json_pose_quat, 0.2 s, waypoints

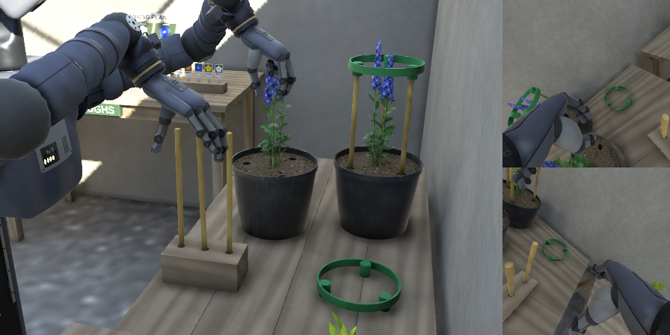R 433 -84 355, 0 0 -100, 100 0 0, 96, tips 15 -12 123, 21 106 124, 4 106 125, -13 107 122, -28 104 102. L 530 185 394, 0 1 -100, -99 14 0, 25, tips 15 -27 124, 24 -67 125, 7 -67 125, -10 -40 65, -21 -39 59. Base. Camera 722 -965 686, -18 91 -37, 98 20 0
{"right": {"position": [0.433, -0.084, 0.355], "rotation": [0.000, -0.707, -0.707, 0.000], "gripper": 0.096, "thumb": [0.015, -0.012, 0.123], "index": [0.021, 0.106, 0.124], "middle": [0.004, 0.106, 0.125], "ring": [-0.013, 0.107, 0.122], "little": [-0.028, 0.104, 0.102]}, "left": {"position": [0.530, 0.185, 0.394], "rotation": [0.001, -0.657, 0.754, 0.004], "gripper": 0.025, "thumb": [0.015, -0.027, 0.124], "index": [0.024, -0.067, 0.125], "middle": [0.007, -0.067, 0.125], "ring": [-0.010, -0.040, 0.065], "little": [-0.021, -0.039, 0.059]}, "base": [0.000, 0.000, 0.000]}

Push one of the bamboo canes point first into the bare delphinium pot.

{"left": {"position": [0.529, 0.166, 0.377], "rotation": [0.000, -0.652, 0.758, -0.001], "gripper": 0.026, "thumb": [0.015, -0.026, 0.124], "index": [0.024, -0.068, 0.125], "middle": [0.006, -0.068, 0.125], "ring": [-0.010, -0.040, 0.066], "little": [-0.021, -0.039, 0.060]}}
